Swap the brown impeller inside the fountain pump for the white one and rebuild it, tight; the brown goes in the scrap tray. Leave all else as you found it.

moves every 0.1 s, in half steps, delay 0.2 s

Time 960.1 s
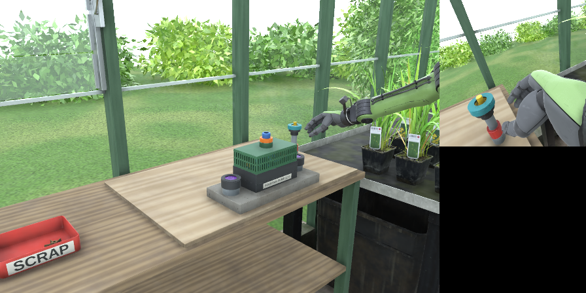C518 R584600582424564508502489599035t515522625i524572626m506572626r490540566e660540502

R496502499
R480512498500504500500
R459524497500508500500
R450528494500508500500
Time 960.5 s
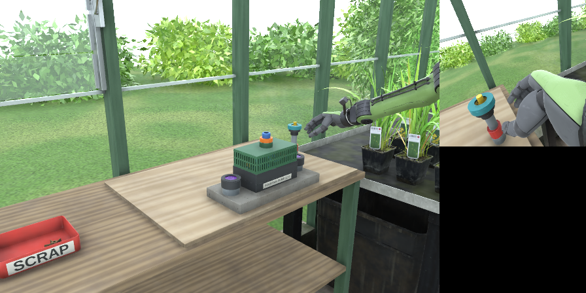C518 R584600582424564509502489599035t515522625i524572626m506572626r490540566e659541501

R452524495500506500500t500505500i500495500m500495500
R457520496500506500500t500506500i500494500
R465516499t500506500i500494500m500494500
R480508498500502500500t500505500i500494500m500494500
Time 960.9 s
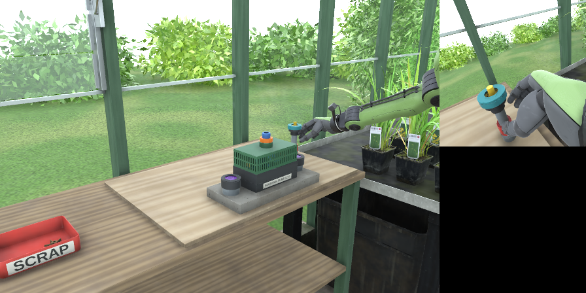C518 R574606581424564513507489599030t515524625i524569626m506570626r490540566e648548498

Rt500505500i500494500m500494500
Rt500504500i500494500m500494500
Rt500500499m500494500
Rt501508497i499496498m500497498r500500499
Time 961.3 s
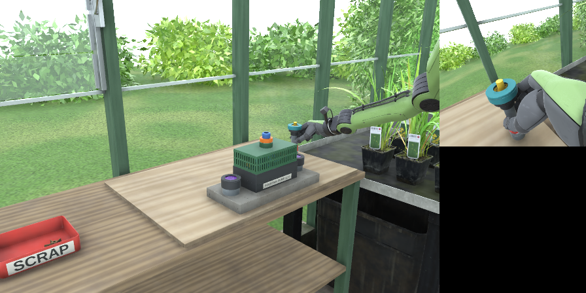C518 R570607581424564514509489599017t515530625i524562626m506563626r490540566e645549498

Rt502517495i498493497m500494496r500500497
Rt503524492i498491496m500492495
Rt502522493r500500497
Rm499491496r500500497
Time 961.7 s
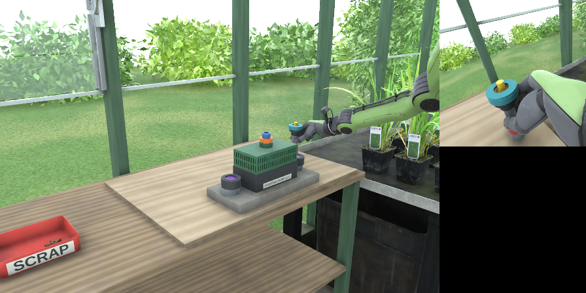C518 R570607581424564514509489599014t515531624i524561625m506561625r490540564e645549498

Rt502520493i498490497r500500497
R500496500r500500497
R498478499
R497456495r500501497
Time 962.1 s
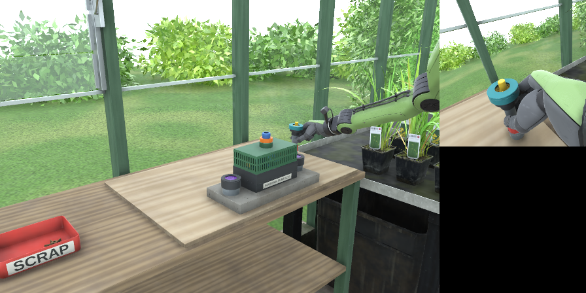C518 R570607581424564514509489599014t515532624i524561625m506561625r490540560e646549498

R489440474500496500500
R479434450501492498500
R469434433501490498500t501520493r500501499
R463436423499490498500
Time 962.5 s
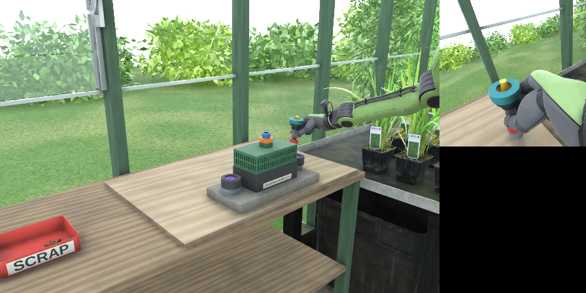C518 R569598577424564512507489599013t515532624i523561625m506561625r490541557e655545500

R462438419499490498500
R462440419r500501499
R462440419499496498500
R463438417
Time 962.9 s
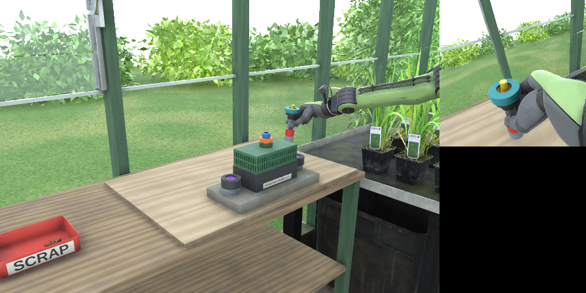C518 R561585562425566507500490599013t514532624i523561625m506561625r490542556e662540501

R463438417499500498500
R463440417499502498500
R461444416
R460450414499496498500
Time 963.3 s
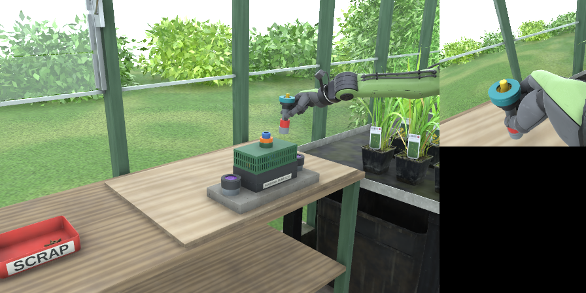C518 R553572545426567507500490600013t514532624i523561625m506561625r490543556e660543499

R456458411499492498500
R455468409499486496500
R454480406499482496500
R455488407499478498500
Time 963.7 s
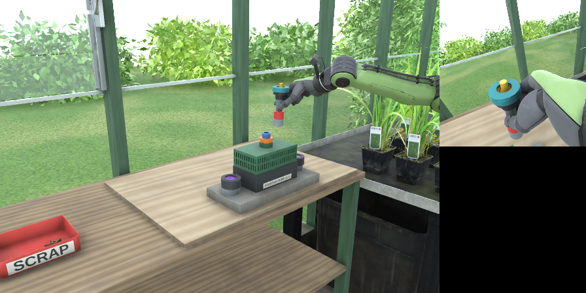C518 R545562526427569504497491600013t514532624i523561625m506561625r490543556e650555489

R462494421499480498500
R472498438499484498500
R483502464
R494502486500496500500
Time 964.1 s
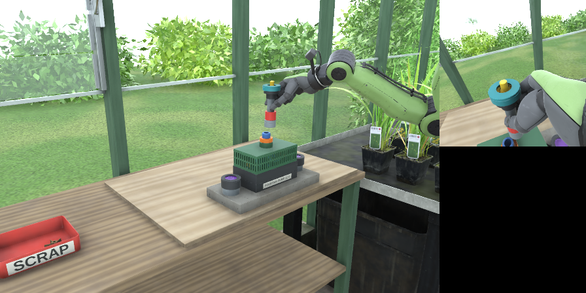C518 R537559509430571494483492598013t514532624i523561625m506561625r490543556e639564475

hold
R500500500
R498500499
R496506501
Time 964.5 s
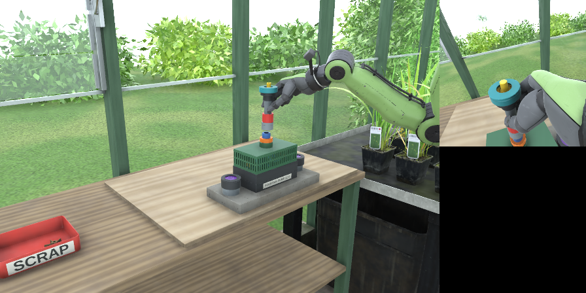C518 R535559506430571492480492598013t514532624i523561625m506561625r490543556e638565474

R495512503501500498500
R497516503
R499516502500498500500
R502518501
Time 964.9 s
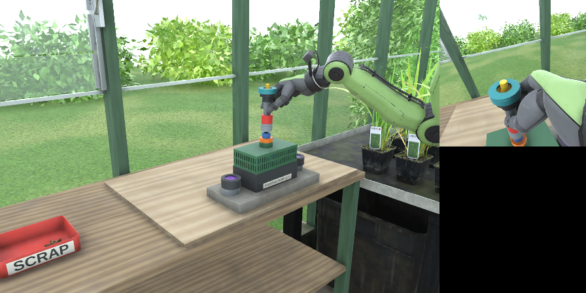C518 R534561506431571491480492598013t514532624i523561625m506561625r490543556e637565473

R501516498
R500510500
R500504500
hold
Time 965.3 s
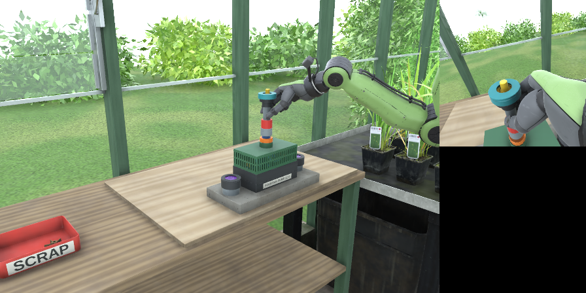C518 R535565506430571490479492597013t514532624i523561625m506561625r490543556e639566472

hold
R501504498t503523491i498488495m500489495
R501510498500498500500t504531486i498484493m500485493
R500520500t504532486
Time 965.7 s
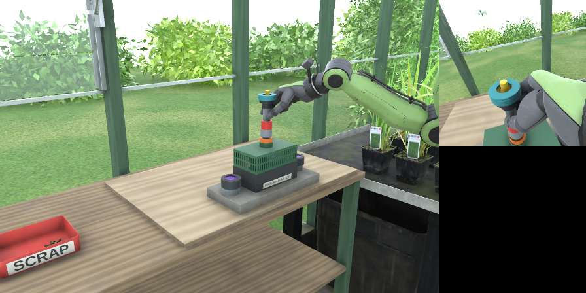C518 R535565506431571490479492597013t514532624i523560625m506561625r490543556e639566472

R500524500500498500500i497483494m499484493
R500530500499498498500
R499538502
R499542502t504532485i497482493
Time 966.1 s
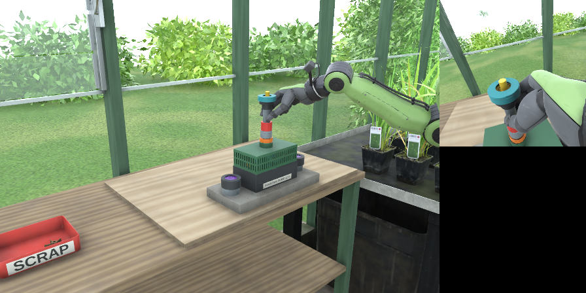C518 R535566506429570490477491597012t515533624i524561625m506561624r490543556e641566471

R499542502
R499542502496500493500
hold
hold
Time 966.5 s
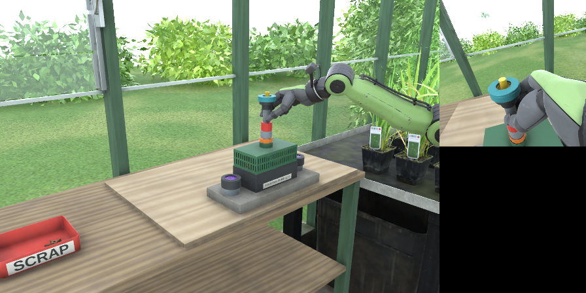C518 R535567506428569490476489597012t516534623i524561626m506562624r490543556e642566471

R499526502t502529487i497483493m499484494
R499512502494504492500t502527489i497484494m499485495
R498500501t502525490i497485494m499486495
R498488501497504497500t502524491i497486495
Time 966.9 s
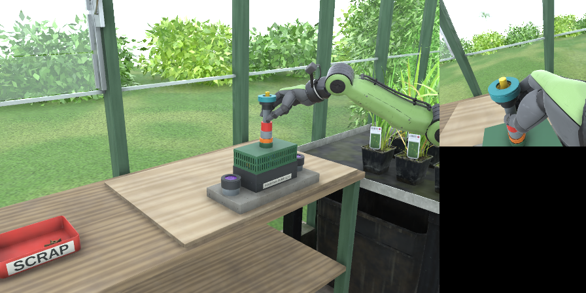C518 R535567506430570490477490597012t516534623i525561626m507562624r490543556e641566472

R498486501t502523491i497487495m499488495
Ri497488496
Rt503524491i498490497m499490496
Rt504523491
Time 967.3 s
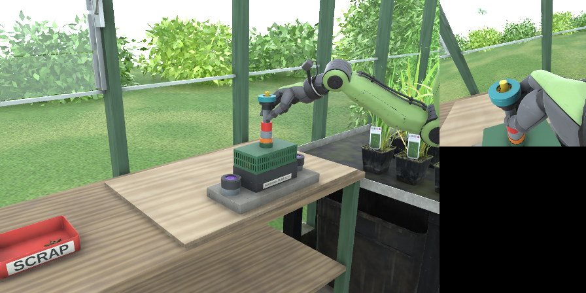C518 R535566506431572490479493597013t514532624i524560625m506561625r490543556e639566472

Rt503518494i499492497m500492497
Rt501506499i499497499m500497499
Rt500499500i500501500m500501500
Rt500498500i500502500m500502500
Rt501498500i500504500m500503500
Rt501497500i500504500m500504500
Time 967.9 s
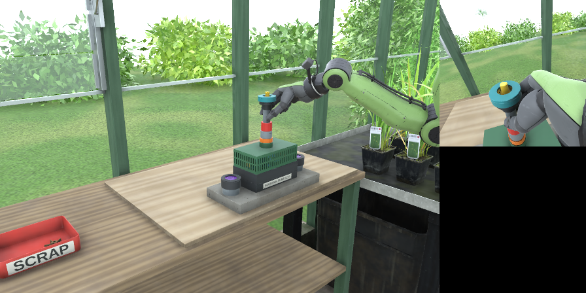C518 R534565506430571491479492597018t514529625i524562626m506563626r490543556e639566472

Rt501494500i500509500m500507500r500498504
Rr500499505
Ri500504500r500499506
Rr500499506
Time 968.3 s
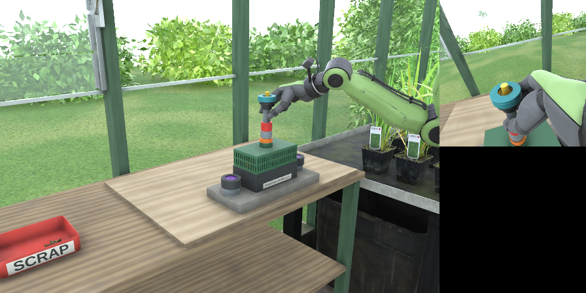C518 R534564506430571491479492597030t515524625i524570626m506569625r490541559e639566472

Rr500499505
hold
hold
R518498503500504500500t500492500i500507500m500508500
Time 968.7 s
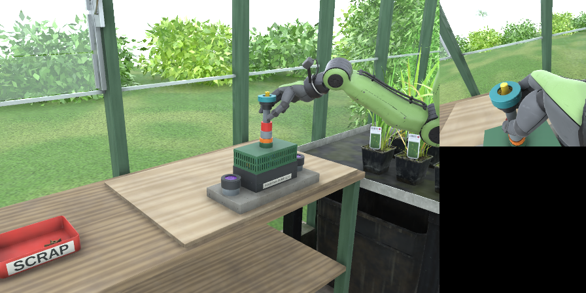C518 R535565506430571491479492597032t515523624i524571626m506570626r490541565e639566472

R535494508500506500500t500486500i500514500m500514500
R546492513500508500500
R550490514500508500500
R558490516500508500500
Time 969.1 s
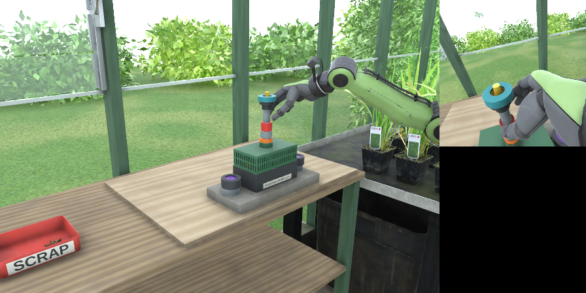C518 R541564508430571493482492598056t515512625i524583626m506583626r490541566e646563477

R562490517500508500500
R558490516500506500500
R546492513
R525496507
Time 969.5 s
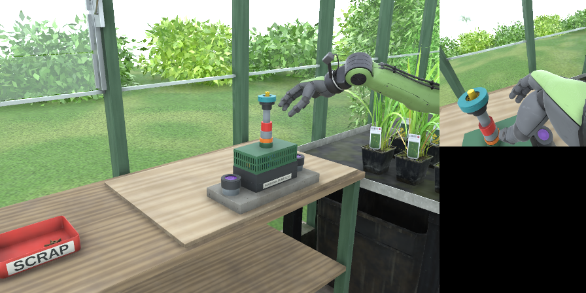C518 R553562512430571497487492599060t515509624i524584626m506584626r490541566e661551489

hold
hold
R499498498
hold
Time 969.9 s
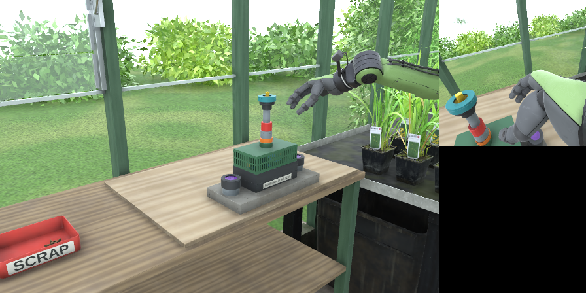C518 R556561513430571497488492599060t515509624i524584626m506584626r490541566e666545493

hold
hold
hold
hold
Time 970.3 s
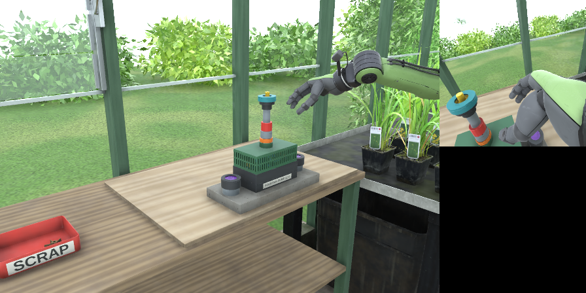C518 R556561512430571497488492599060t515509624i524584626m506584626r490541566e666545493

hold
hold
hold
hold
hold
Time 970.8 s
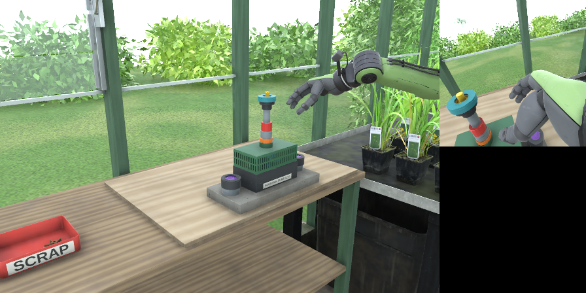C518 R556561512430571497488492599060t515509624i524584626m506584626r490541566e666545493

hold
R500500500
hold
hold
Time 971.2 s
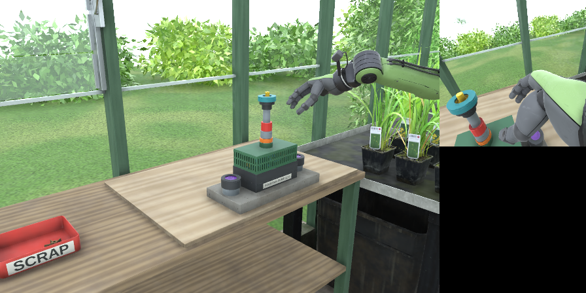C518 R556561512430571497488492599060t515509624i524584626m506584626r490541566e666545493

done
